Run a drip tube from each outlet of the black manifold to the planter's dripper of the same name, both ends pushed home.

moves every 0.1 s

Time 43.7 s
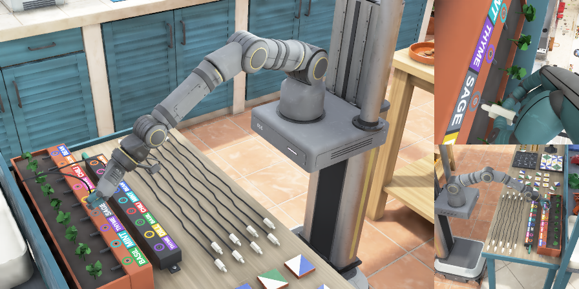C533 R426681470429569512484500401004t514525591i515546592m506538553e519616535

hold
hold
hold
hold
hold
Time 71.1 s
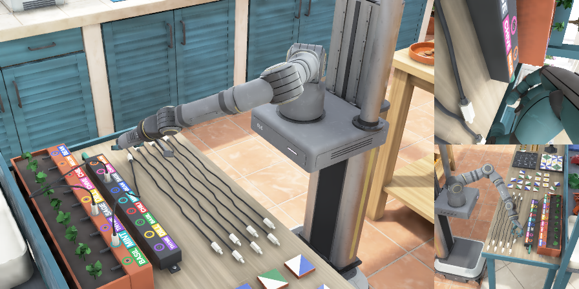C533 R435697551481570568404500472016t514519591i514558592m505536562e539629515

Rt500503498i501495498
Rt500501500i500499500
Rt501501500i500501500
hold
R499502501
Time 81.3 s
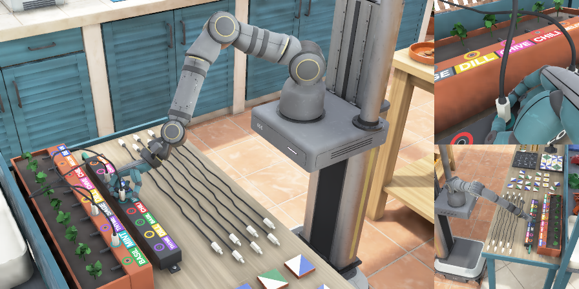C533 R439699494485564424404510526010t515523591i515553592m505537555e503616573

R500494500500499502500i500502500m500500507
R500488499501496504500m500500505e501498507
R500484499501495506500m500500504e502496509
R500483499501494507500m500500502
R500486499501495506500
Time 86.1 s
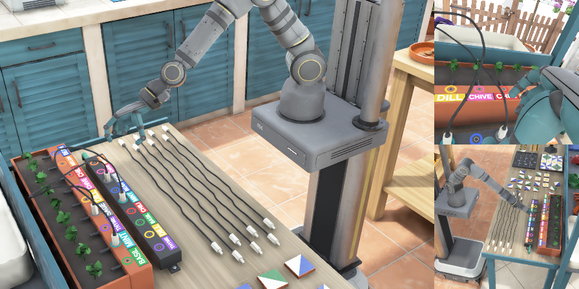C533 R441667514488587451401489505039t513504596i513574597m505537562e527587570

R491483543523493504500
R489492545523493504500
R488499546523493504500
R488503546523493503500
R488505546523493503500
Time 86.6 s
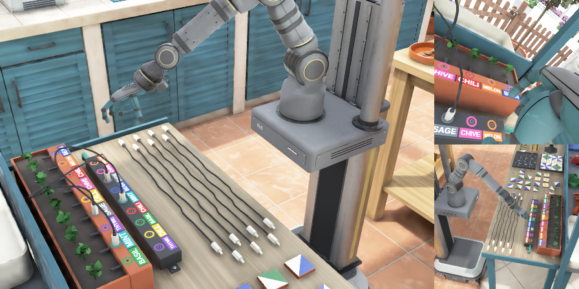C533 R436665533487597480402485490039t513504596i513574597m505537562e533584565

R488506546523493503500
R488507545523493504500
R487509545523493504500
R488512543523493504500
R488518541523493504500
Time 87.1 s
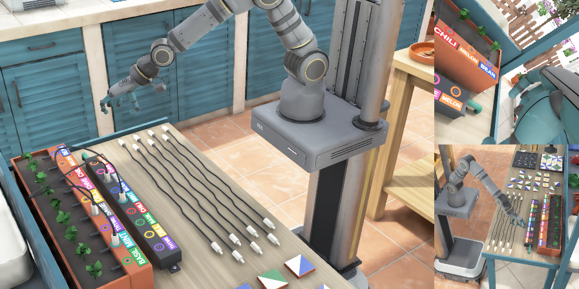C533 R431668552482598510404485476039t513504596i513574597m505537562e531585564

R490525538523493504500
R491531534523493504500t500504495i500495494
R492536530523493504500t501511494i501489494
R493541525523492504500t501512495i501489495
R494544521523492504500t501511498i501490499
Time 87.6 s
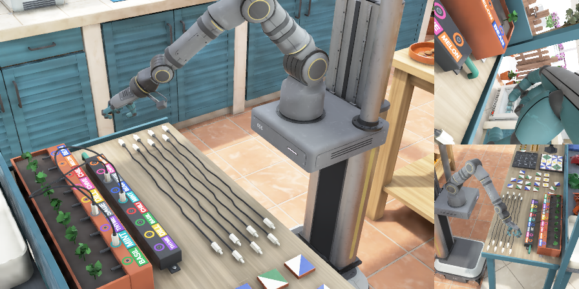C533 R428682566475589538408490462023t514514591i514564591m505537562e525591558

R496545517523493503500t500505499i500495500
R497542514522493503500i501495500
R497536511520494504500
R498529509518494503500i500498500
R499520507514496503500t501503500
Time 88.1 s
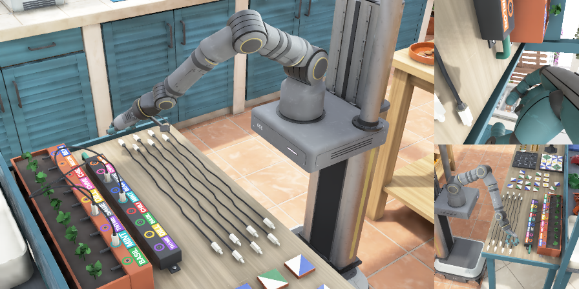C533 R426696571468575557412498453017t514518590i514558591m505537562e519606542

R499511504t500501500i500498500
Rt500507498i501492497m500500498
Rt500501500i500499500m499500500
Ri499502500m500500501
Ri499505501m500500501
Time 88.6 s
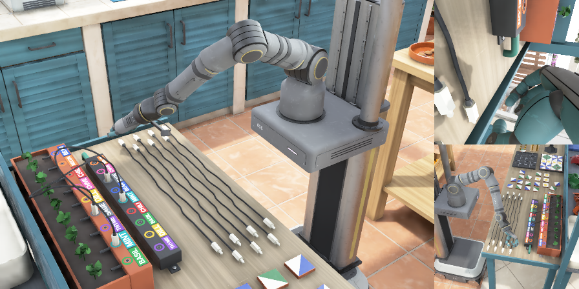C533 R426698572465571562413500451012t514521590i514556591m505536562e519611538

hold
hold
R500505502500499500500
R499510503500498500500
R498517505500496500500e488505511
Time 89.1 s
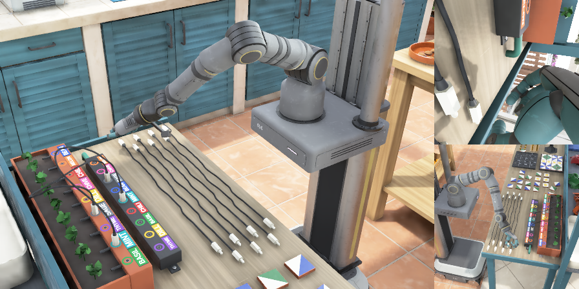C533 R426700573465571561413500450014t514521591i514558591m505536562e518611538

R497520506500495500500e486507513
R497522506500495500500
R498522505500496500500
R498517503
R499512502t500503500i500498500
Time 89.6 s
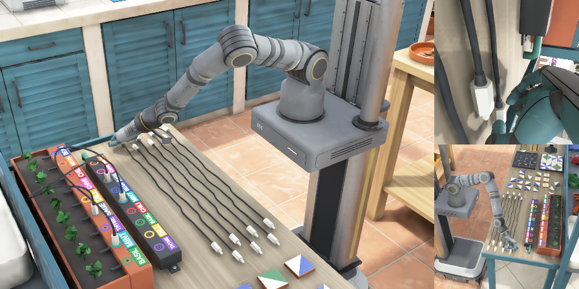C533 R425708574461570559416500445014t514521591i514558591m505536562e513615542

R499507501t501505500i501495500
R500504501
Ri501495500
Ri500496500
Ri500495500
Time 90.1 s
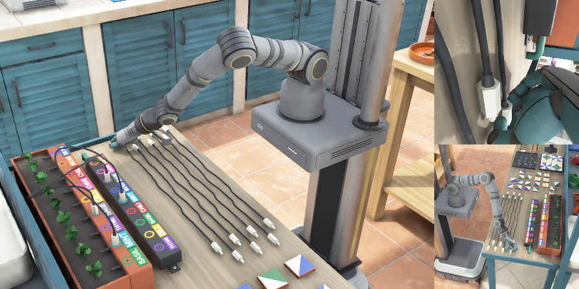C533 R425709575461570559416500445007t514525590i515552591m505536562e512617542

Rt500502500
Rt501503500i501495500
Rt500500499i500499499
R500501501500500499500t501505497i501494497m500500498
R501497501t502511494i502489493m500500497
R500490500498501499500t502515492i503485491
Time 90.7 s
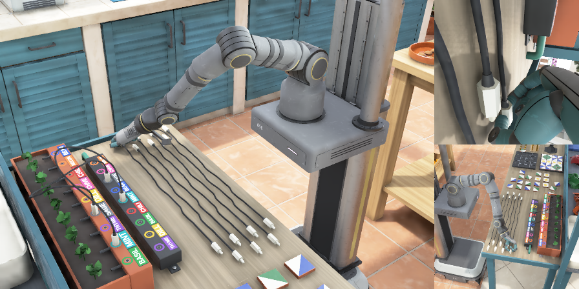C533 R425709575461571559416500445003t515527589i515549590m505536560e512616543

R499481500494502500500t502513494i503488494m500500497
R497474498489505499500t501509497i502492497m500500497
R496469496484507499500t500506498i501495498
R493465494481508498500m500500497
R491464492479509499500i500494497
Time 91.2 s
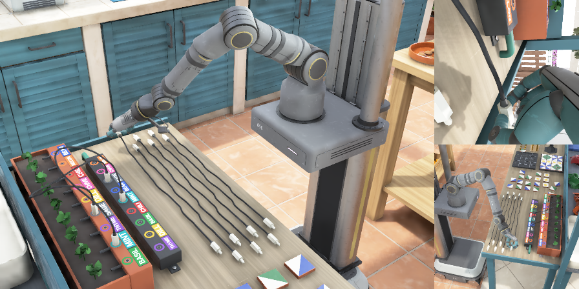C533 R423699573467581548412492453003t515528590i516549591m505537556e514606550

R489464491479509498500i501494497m500500498
R488464490478509499500m500500498
R488464489478509498500
R488464489478510499500
R488465489478510498500t501508497i501492496m500501499
